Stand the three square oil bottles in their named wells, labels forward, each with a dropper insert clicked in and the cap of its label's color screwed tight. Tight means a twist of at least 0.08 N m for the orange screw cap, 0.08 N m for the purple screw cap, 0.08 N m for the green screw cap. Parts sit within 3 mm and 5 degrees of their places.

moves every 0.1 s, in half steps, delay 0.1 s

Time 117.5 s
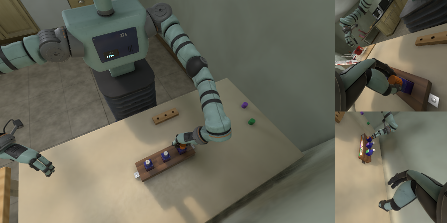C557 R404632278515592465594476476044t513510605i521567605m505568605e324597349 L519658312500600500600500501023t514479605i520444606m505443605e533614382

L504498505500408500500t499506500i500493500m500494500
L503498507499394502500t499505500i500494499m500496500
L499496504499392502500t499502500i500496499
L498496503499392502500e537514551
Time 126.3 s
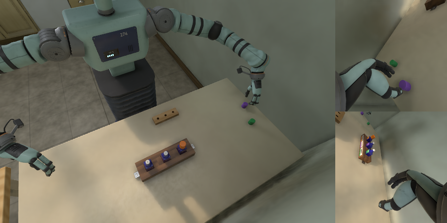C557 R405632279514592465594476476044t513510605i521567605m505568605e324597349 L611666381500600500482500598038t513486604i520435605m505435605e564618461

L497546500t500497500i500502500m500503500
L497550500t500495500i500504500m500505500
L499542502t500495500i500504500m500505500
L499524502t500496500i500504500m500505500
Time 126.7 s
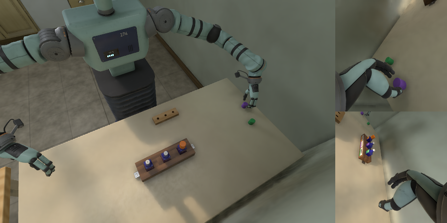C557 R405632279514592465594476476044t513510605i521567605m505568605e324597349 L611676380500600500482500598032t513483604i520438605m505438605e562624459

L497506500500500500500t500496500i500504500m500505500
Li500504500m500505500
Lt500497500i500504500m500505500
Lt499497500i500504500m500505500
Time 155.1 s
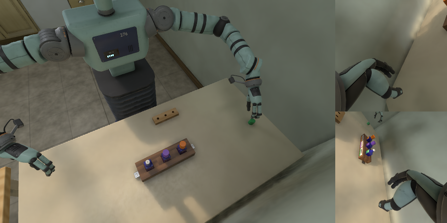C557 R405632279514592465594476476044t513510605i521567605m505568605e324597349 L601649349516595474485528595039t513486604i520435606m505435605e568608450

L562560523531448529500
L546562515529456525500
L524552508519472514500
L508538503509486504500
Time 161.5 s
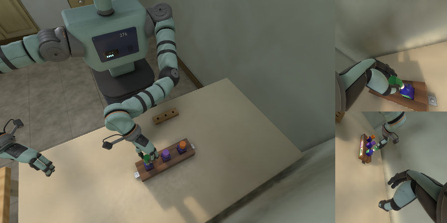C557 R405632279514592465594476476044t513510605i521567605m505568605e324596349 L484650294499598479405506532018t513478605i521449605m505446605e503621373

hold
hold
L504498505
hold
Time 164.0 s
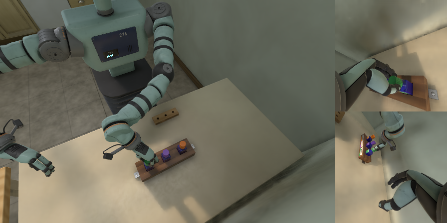C557 R404632279514592465594476476044t513510605i521567605m505568605e324596349 L484656293499600496405501532018t513478605i521449605m505446605e497613370

hold
hold
L499500504506500499500
L498502506508508499500t502481494e492484494
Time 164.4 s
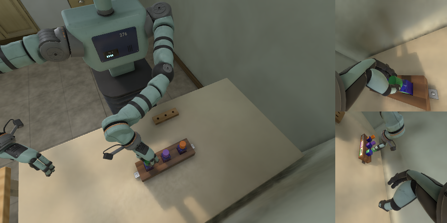C557 R405632279514592465594476476044t513510605i521567605m505568605e324596349 L484656293499600498405500532018t513478605i521449605m505446605e495612370

L499498504504544498500e554486500
L502500504501582498500t502482495m500505498
L504500508502600501500e610506522
L503500507500604503500t502483495e596510527
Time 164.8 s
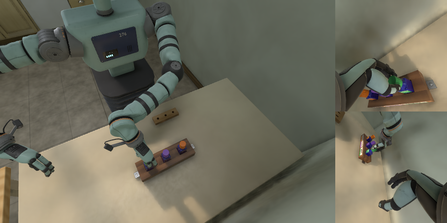C557 R405632279515592465594476476044t513510605i521567605m505568605e324596349 L484656293501600500434501575018t513478605i521449605m505447605e513611372

L501500506502606501500
L499500504500606500500m500504499
L502500504499604502500
L503500502500604503500
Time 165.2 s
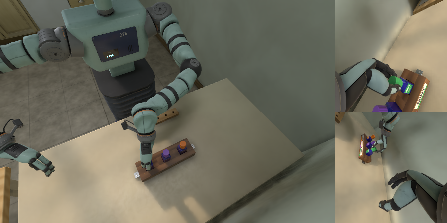C557 R404632279515592465594476476044t513510605i521567605m505568605e324596349 L483656294501600500507500600018t513478605i521449605m505446605e527614378

L503500502500604503500
L506500502499604502500t501487497i498510497m500503499
L506500502500604500500t500496499i499503499m500501499
L502500501500596500500t500501500i500499500m500499500
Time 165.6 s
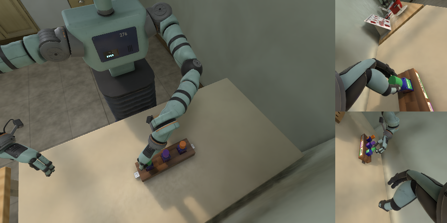C557 R405632279514592465594476476044t513510605i521567605m505568605e324596349 L484656293501600500576499565019t513479605i521448606m505446605e523614376

L499500504499560502500t500501500i500499500m500499500
L499500504499512502500t500502500i500498500m500498500
L503498502500454500500t500502500i500498500m500497500
L504496505501408498500t500505499i500493499m500494500
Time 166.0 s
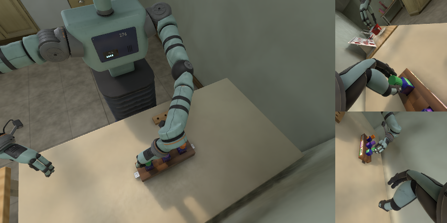C557 R404632278515592465594476476044t513510605i521567605m505568605e324596349 L484657293501600500582499557024t513481605i521446606m505444605e521614375

L501496508500390500500t500504500i499492500
L497498508499388502500t500502500m500496500
L495498504499390502500i499497500
L497496500499388502500
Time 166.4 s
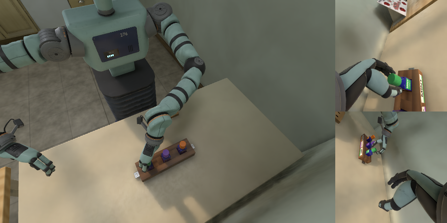C557 R405632279514592465594476476044t513510605i521567605m505568605e324596349 L484657294501600501513499599033t513484605i520438606m505439605e528612378

L499496502499386502500
L502496501498386499500t500496500i500503500m500502500
L500496503498386499500t500494500i500505500m500504500
L499494504501394498500i500505500
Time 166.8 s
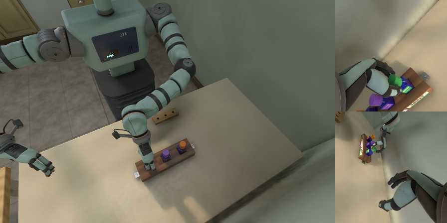C557 R405632279514592465594476476044t513510605i521567605m505568605e324596349 L484657293499600499426500567027t513480605i520441605m505441605e513610372

L499496504501434498500t500495500i500505500m500504500
L500498507t500496500i500505500m500504500
L503498507501496498500t499500500i500505500m500504500
Lt500499500i500501500m501500500
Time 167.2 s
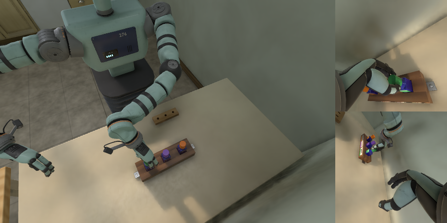C557 R404632279514592465594476476044t513510605i521567605m505568605e324596349 L484657293500600500414500552021t513479605i520445606m505444605e504610370

Lt500492498i499503499m500501499
L499498504t501485496i499505498m500503498
L498496503500514500500t501482495i499508498m500506498
L500496503500558500500t501485495i499508497
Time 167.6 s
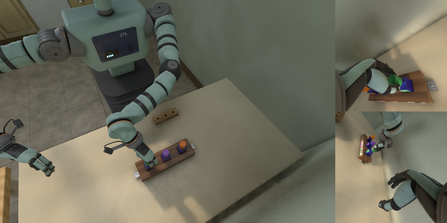C557 R404632279515592465594476476044t513510605i521567605m505568605e324596349 L483657293500600500417500555019t513476604i520444605m505444605e505610370

L502496504500596500500t501485495i499510497m500508497
L504498505499610502500
L504498505500614503500
L501496506500616500500m499507498
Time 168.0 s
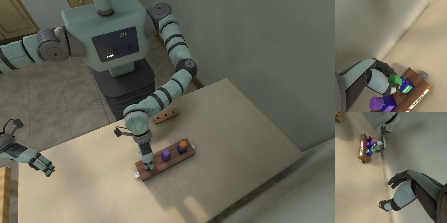C557 R405632279514592465594476476044t513510605i521567605m505568605e324596349 L484657294500600501480499598019t513476604i521445605m506444604e524613376

L500496503499614502500
L502496501500614503500
L503496500500612503500t501490498i498506499m500505499
L503496500499610502500t500498500i500501500m501501500
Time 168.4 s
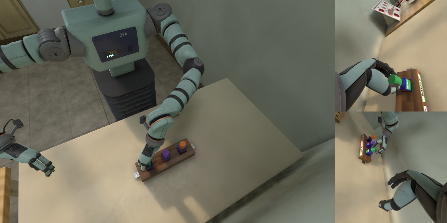C557 R405632279514592465594476476044t513510605i521567605m505568605e324596349 L484657293501600501562498579019t513476604i521445605m505445605e526614378

L500496503499598502500t500501500i500499500m501499500
L498498506499558502500t500501500i500499500m500498500
L498496506499508502500t500501499i500498499m500498499
L502494504500450500500t500502500i500497500m500497500
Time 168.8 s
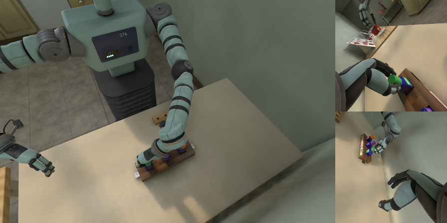C557 R404632278515592465594476476044t513510605i521567605m505568605e324596349 L483657293500600500589500546023t513478604i521443605m505442605e517613374

L504496505501406498500t500505500i500495500m500495500
L503498507500392500500m500496500
L498498506499390502500i499497500m500498500
L495498504499390502500
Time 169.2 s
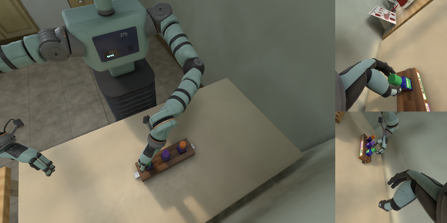C557 R405632279514592465594476476044t513510605i521567605m505568605e324596349 L484657294501600501532499595032t513483604i521438605m505438605e529612379

L497496500499388502500
L499496502498388499500
L500496503498388499500t500496500i500504500m500502500
L502496501500388500500t500494500i500505500m500504500e402486464
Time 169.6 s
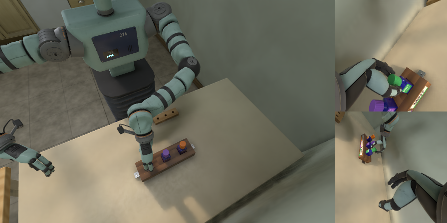C557 R404632279514592465594476476044t513510605i521567605m505568605e324596349 L484657294499600500450500587032t513483604i520438605m505439605e519610374

L500496503501398498500i500505500
L498496506501440496500t499495500i500505500m500504500
L500496507500480497500t499496500i500505500m500504500
Lt500501500i500501500m500504501
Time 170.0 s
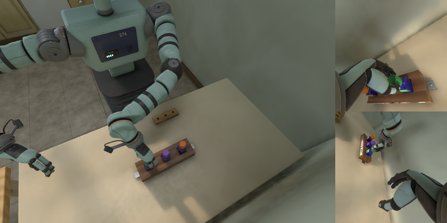C557 R404632278515592465594476476044t513510605i521567605m505568605e324596349 L483657293500600499416500554022t512478605i520444606m505443605e505608370

Lt501497499i500502499m500501500
Lt501490497i499504498m500502498
Lt501483495i499507498m500504497
L499498502502530501500t501483495i499508498m500506497
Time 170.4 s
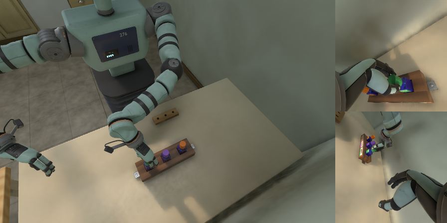C557 R405632279514592465594476476044t513510605i521567605m505568605e324596349 L484657294500600499416500554020t513476604i520444605m505444604e505608370

L500496503502576501500t501485496
L504496505500604500500i498509498
L504496505499612502500e587506530
L501496506499612502500
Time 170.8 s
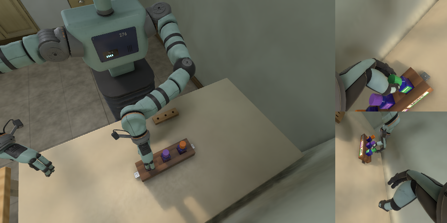C557 R405632279514592465594476476044t513510605i521567605m505568605e324596349 L484657294500600501469499595019t513475604i520444605m505444604e523610375

L499498504499612502500
L500496503499614502500
L502496501499614502500t501487496
L503496500499612502500t501493498i500504499m500503499
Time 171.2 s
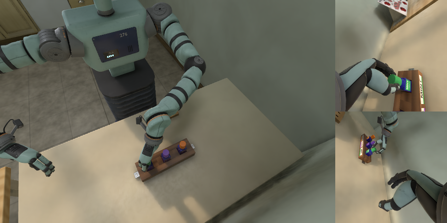C557 R404632279514592465594476476044t513510605i521567605m505568605e324596349 L484657294501600501552499586019t513476604i520444605m505444604e529613378

L503496500500612500500t500500499i500499500m500499500
L499496504499582502500t500501500
Lt499501500i500498500m500498500
L500496503500478500500t499502500i500498500m500498500
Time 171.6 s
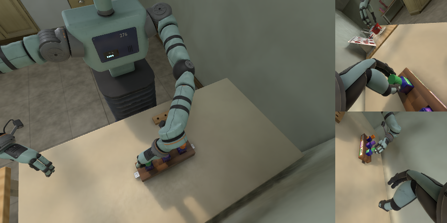C557 R404632278514592465594476476044t513510605i521567605m505568605e324596349 L483657293500600500590500543023t513478604i520443606m505442604e517612373

L504496505500426500500t499503500i500496500m500496500
L503496507500398500500t500505500i500496500m500496500
L500498507499392502500m500498501
L496498505499392502500m500499501
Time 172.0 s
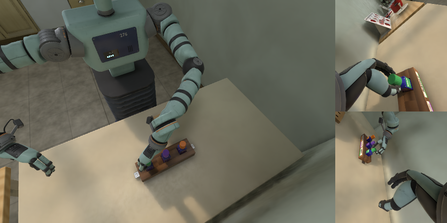C557 R405632279514592465594476476044t513510605i521567605m505568605e324596349 L484657294501600501534499594031t513482604i520438606m505438605e529611379

L496498502499390502500
L497496500499390502500
L499494502500390500500i500501500m500501500
L503496502500390500500t500495500i500506500m500505500
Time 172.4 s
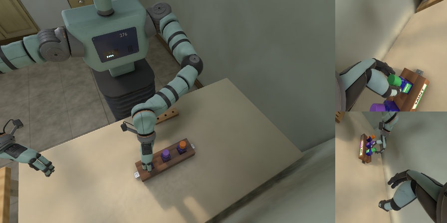C557 R404632279514592465594476476044t513510605i521567605m505568605e324596349 L484657294499600501462499593032t513483604i520438606m505438605e522608374

L502496504500390497500m500505500
L499496504500418497500i500506500m500505500
L498496506501464498500t500496500i500506500m500505500
L501496506501492498500t500501500i500501500m500505500
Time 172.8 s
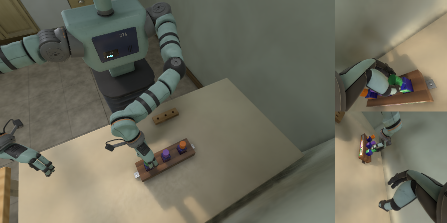C557 R404632278515592465594476476044t513510605i521567605m505568605e324596349 L484657293500600500418500557022t513479604i520444606m505444606e507607370

Li500502499m500501500
L501498506t501493499i499505499m500502499
L499498504500504500500t501486497i499507498m500504498
L498498503500538500500t501491498i499504499m500502499e534496507
